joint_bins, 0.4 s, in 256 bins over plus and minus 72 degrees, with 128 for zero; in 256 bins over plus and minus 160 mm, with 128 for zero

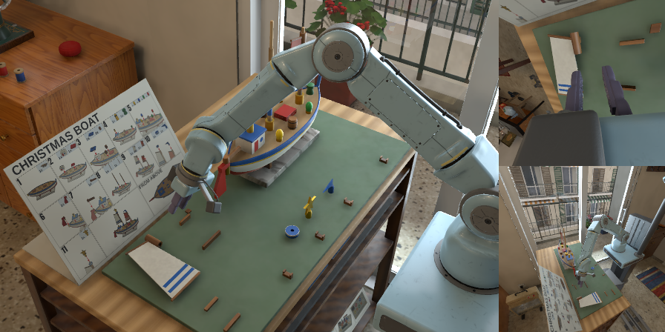R joints -3 52 25 89 -20 23 23, 663 246 115, 29 34 -89, 3 -94 -35, 26. Torso joints 575. Base. Camera -31 942 1054, 44 -62 -65, -82 -57 0

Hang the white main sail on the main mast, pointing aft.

122 146 133 100 122 151 124 92 128 128 128 128
